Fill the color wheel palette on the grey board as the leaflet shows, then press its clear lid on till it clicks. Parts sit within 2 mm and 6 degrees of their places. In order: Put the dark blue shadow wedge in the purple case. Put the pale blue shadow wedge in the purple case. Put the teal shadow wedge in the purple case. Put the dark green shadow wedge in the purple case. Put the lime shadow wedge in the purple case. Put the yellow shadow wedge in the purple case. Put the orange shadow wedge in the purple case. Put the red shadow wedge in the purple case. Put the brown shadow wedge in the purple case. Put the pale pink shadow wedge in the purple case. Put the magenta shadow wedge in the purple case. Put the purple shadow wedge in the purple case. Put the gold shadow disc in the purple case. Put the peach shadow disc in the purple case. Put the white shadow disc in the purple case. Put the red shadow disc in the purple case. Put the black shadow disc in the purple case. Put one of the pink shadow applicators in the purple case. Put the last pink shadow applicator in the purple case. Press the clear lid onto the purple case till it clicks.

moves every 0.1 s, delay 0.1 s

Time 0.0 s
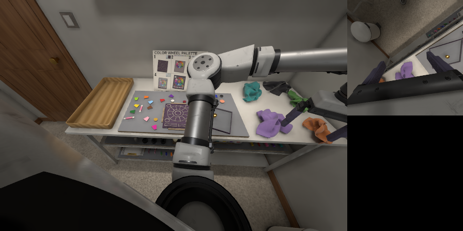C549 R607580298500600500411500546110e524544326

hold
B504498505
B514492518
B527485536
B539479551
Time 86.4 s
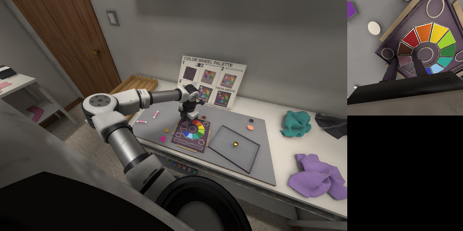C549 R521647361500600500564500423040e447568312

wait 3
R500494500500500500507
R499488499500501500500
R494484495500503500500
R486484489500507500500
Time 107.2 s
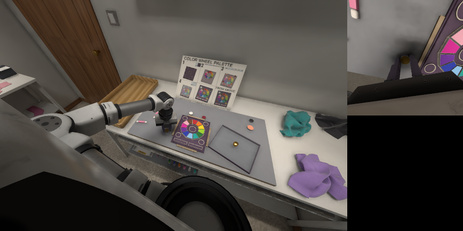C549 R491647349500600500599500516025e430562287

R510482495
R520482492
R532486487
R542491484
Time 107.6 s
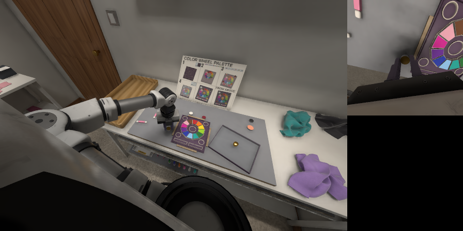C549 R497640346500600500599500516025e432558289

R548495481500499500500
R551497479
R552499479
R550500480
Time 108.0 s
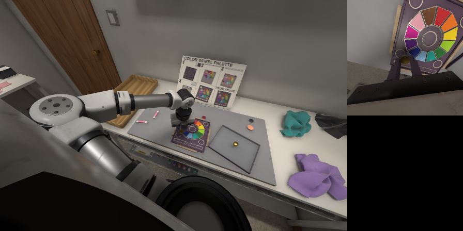C549 R515638339500600500599500517025e438556297

R546503482
R538506484
R529509488
R520508492
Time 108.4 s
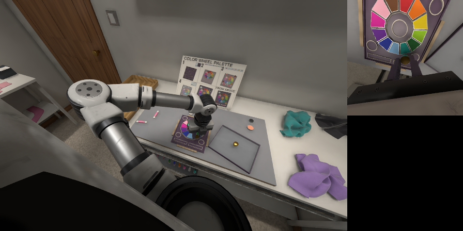C549 R534639331499600500599501517025e449555310

R511506496
R505503498
hold
hold
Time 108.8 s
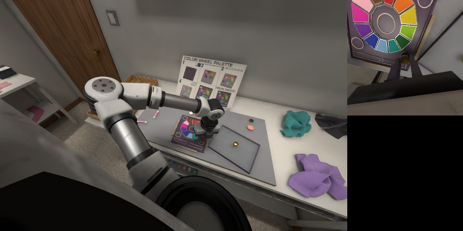C549 R539642329500600500599500517025e454556315

R500500500
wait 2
R500504500e499506501
R500508500499499500500
R500510500
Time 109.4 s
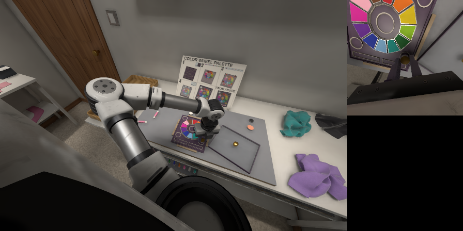C549 R539643329500600499599500517025e454558316

R499508500500500500500
R499506500
R500504500
R500503500
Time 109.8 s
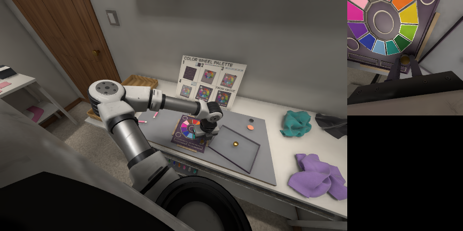C549 R539646329500600499599500517025e454559316

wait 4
R500501500500500500510
R500501500500500500508
hold
hold
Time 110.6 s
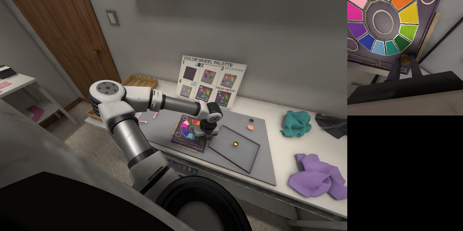C549 R539646329500600499599500517025e454560316

hold
hold
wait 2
R500493500500500500517
R501487500
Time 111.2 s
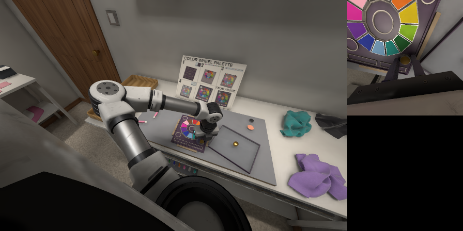C549 R539646329500600499599500517033e454559316

R508482502
R517480505
R530482510
R541486514
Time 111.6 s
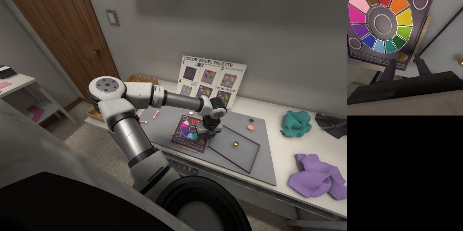C549 R543640330500600499599500517050e457556317

R551491516
R556495517
R558497518
R559498519
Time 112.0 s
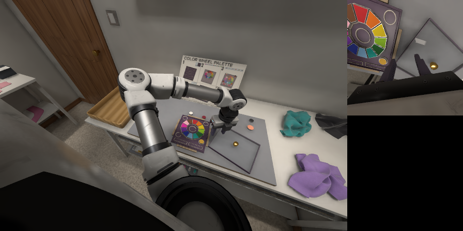C549 R565635337499600499599501517050e481557330

R558499518
R558501518
R558502519501501499500
R557504519
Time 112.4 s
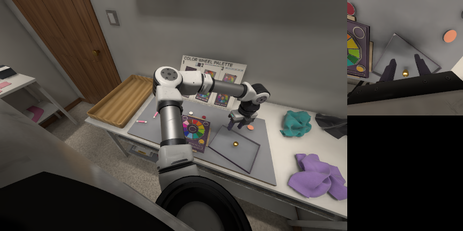C549 R587635344499600499599501517050e499559335

R553508517
R548512516501500500500
R539514513
R528514510
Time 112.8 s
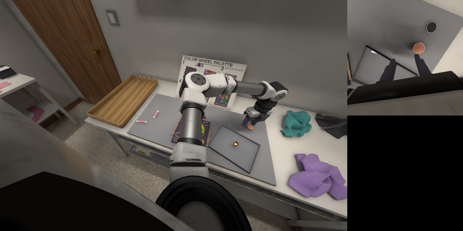C549 R611639352499600499599501516050e526566336

R516510507
R508506504
hold
R501501501
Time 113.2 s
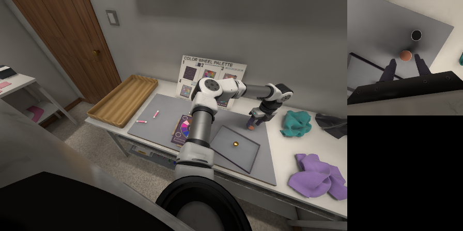C549 R617642354499600500599501516050e530569335

hold
R500500500
hold
hold
hold
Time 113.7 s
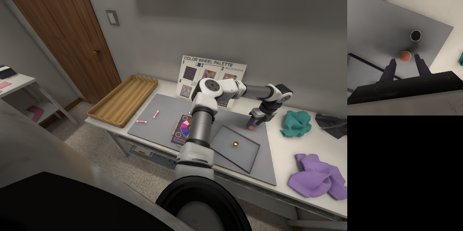C549 R618642354500600500599500516050e530569335

R500505500
R500509500
R500511500
R500510500
R500508500
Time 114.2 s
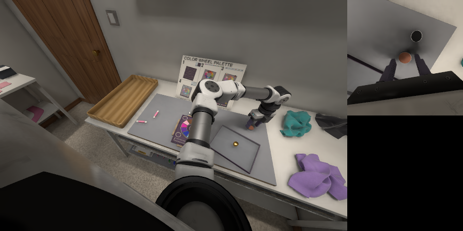C549 R618646354500600500599500516050e531571335

R500506500
hold
R500502500
hold
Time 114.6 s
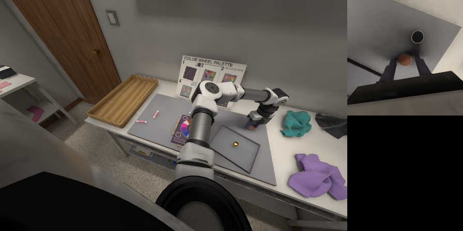C549 R618648354500600500599500516050e531572335

hold
hold
R500499500500500500481
hold
R500500500
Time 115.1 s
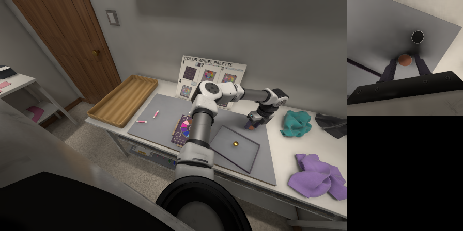C549 R618648354500600500599500516050e531572335

hold
hold
hold
R500497500
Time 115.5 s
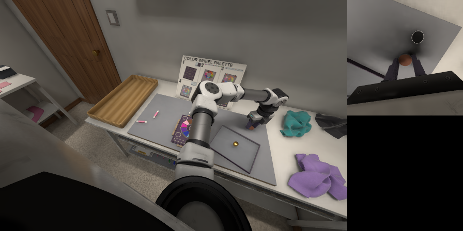C549 R618648354500600500599500516035e531572335

R500491500500500500495
R495484499
R487479499
R474478499
